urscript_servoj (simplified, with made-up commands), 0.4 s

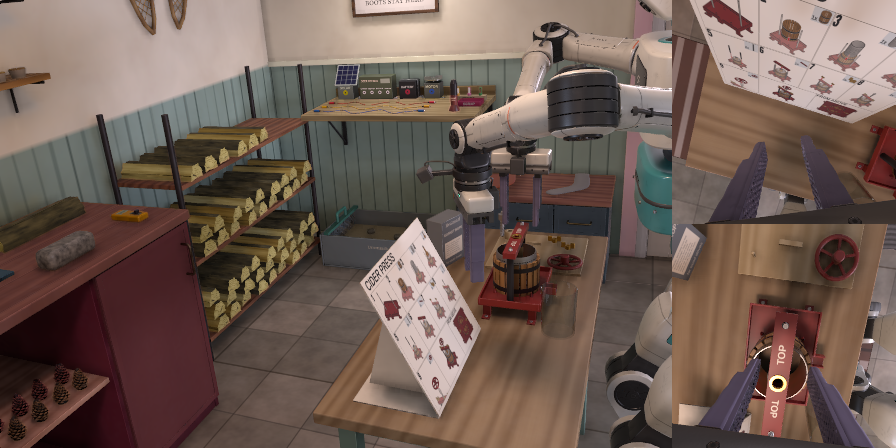R joints 101 32 -114 117 -90 70 0, 371 -110 851, 0 0 -100, -99 11 0, 57. L joints 113 49 -124 110 -81 70 -104, 430 241 886, 0 0 -100, 34 -94 0, 41. Torso joints 346. Base. Camera 266 1380 1445, 33 -87 -36, -94 -32 -9
right: servoj([1.7558, 0.5575, -1.9836, 2.0461, -1.5691, 1.2160, -0.0083])
right: rq_move(142)
left: servoj([1.9673, 0.8528, -2.1574, 1.9274, -1.4165, 1.2217, -1.8223])
left: rq_move(173)
set_torso([0.346])
set_base([0.000, 0.000, 0.0000])

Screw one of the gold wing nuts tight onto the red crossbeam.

right: servoj([1.8149, 0.8777, -2.0893, 2.2523, -1.6501, 1.2164, -0.0833])
left: servoj([1.9681, 0.8532, -2.1571, 1.9273, -1.4157, 1.2227, -1.8229])
